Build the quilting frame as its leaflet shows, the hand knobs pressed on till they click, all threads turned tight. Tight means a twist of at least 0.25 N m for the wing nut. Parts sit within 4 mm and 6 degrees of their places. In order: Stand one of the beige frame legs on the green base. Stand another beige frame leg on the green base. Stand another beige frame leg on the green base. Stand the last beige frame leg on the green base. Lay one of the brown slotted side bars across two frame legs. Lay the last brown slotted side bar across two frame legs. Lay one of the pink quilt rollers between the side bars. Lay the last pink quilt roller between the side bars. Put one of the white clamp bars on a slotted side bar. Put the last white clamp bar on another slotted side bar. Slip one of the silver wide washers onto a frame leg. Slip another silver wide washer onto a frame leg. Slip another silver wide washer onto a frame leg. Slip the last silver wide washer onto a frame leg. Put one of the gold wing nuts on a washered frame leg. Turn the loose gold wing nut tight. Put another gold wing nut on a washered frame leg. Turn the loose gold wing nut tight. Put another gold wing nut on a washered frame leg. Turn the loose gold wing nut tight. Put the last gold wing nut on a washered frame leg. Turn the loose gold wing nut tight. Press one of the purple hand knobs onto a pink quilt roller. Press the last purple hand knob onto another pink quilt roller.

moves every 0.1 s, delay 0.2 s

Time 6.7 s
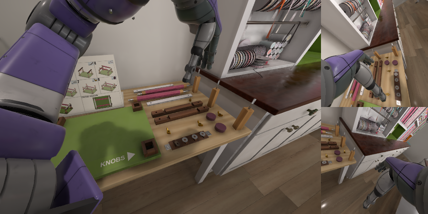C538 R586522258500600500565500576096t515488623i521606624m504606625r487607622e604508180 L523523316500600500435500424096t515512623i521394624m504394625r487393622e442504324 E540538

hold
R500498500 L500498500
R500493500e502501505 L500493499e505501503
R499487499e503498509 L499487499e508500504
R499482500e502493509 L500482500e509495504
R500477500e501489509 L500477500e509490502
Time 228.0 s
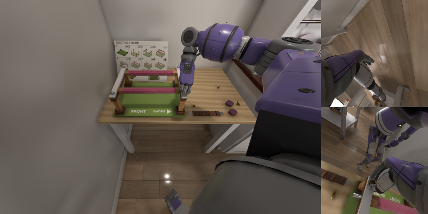C550 R531591355504598518479518404018t515530625i524563625m506563626r490541566e582535322 L496710137592540493533436569096t515512623i521394624m504394625r487393622e451601168 E460550

R497499499500563500500
R497499501500564501500
R497499501501561501500
R498499502501560501500m500498499
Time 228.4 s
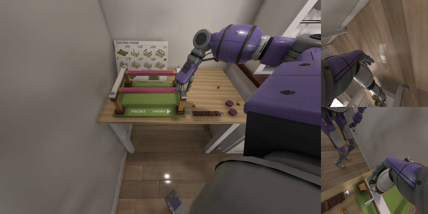C550 R530591354518598507409519462019t514530625i524563625m506564626r490541566e594530313 L496710137592540493533436569096t515512623i521394624m504394625r487393622e451601168 E460550

R498499502501559501500
R498500503500555501500e511492487
R499500503500553501500
R499499503501552501500t501501499m500497499
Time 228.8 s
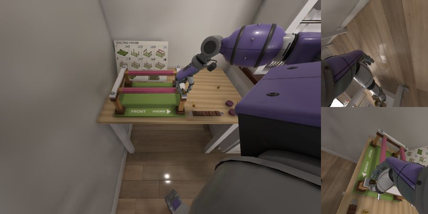C550 R530591354518598494408519533019t514530625i524563625m506564626r490541566e599525307 L496710137592540493533436569096t515512623i521394624m504394625r487393622e451601168 E460550

R500499502501553500500t501502499
R500499503501555500500
R500500503500559500500
R501500503500561500500t501502500
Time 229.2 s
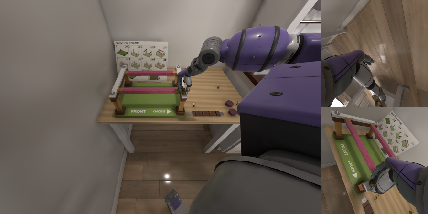C550 R529591355509598483455519587018t515530624i524563625m507564625r490541566e601524305 L496710137592540493533436569096t515512623i521394624m504394625r487393622e452601168 E460550

R502500502501562500500
R502499502501551500500
R501500501500529500500t502503500
hold
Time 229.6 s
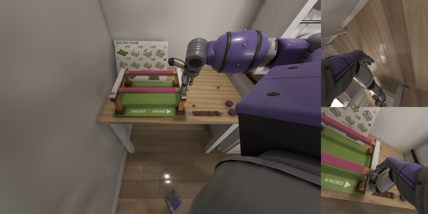C550 R529591356493598484536518591018t515530624i524563625m507563625r490541566e595529312 L496710137592540493533436569096t515512623i521394624m504394625r487393622e452601168 E460550

hold
R500500499500500499500
hold
R500500500t501503499
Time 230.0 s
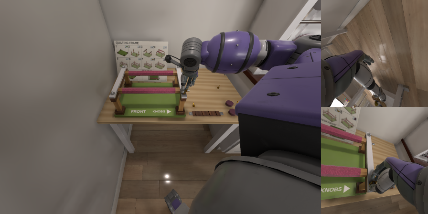C550 R529591356491598485549518585018t515530625i524563625m506563625r490541566e592531315 L496710137592540493533436569096t515512623i521394624m504394625r487393622e452601168 E460550

R500500500500499500500
R499496500499480500500
R498492499499457500500
R498488498500442500500m499500500
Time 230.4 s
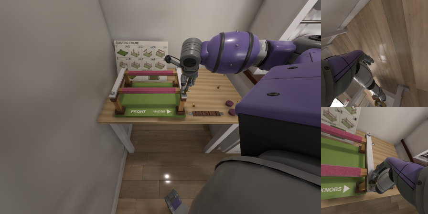C550 R529591356492598484547518586017t515531624i524563625m506563625r490541566e592532315 L496710137592540493533436569096t515512623i521394624m504394625r487393622e452601168 E460550

R499488497500438500500t500499500m500501500e522484476
R499492497500440501500e516490480
R499496498500443501500t499498500
R500499498500445501500
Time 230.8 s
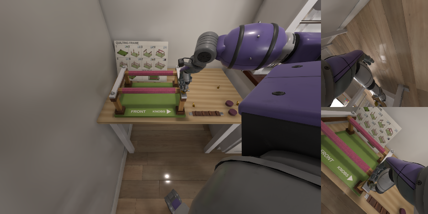C550 R529587355506598483471519594015t516532624i524563625m506562625r490541566e599525307 L496710137592540493533436569096t515512623i521394624m504394625r487393622e452601168 E460550

R500500498500445501500
R501500498500445501500m500501501
R501500498500444500500
R502500498500441500500
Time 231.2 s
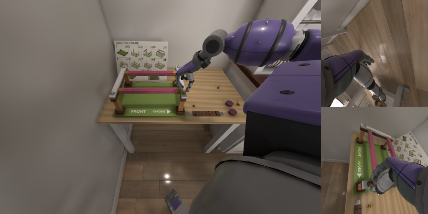C550 R529587355516598492413518546017t515531624i524563625m506562625r490541566e601524304 L496710137592540493533436569096t515512623i521394624m504394625r487393622e452601168 E460550

R502500498500440500500
R503500499499438500500
R503500500500438499500
R503500500500437499500
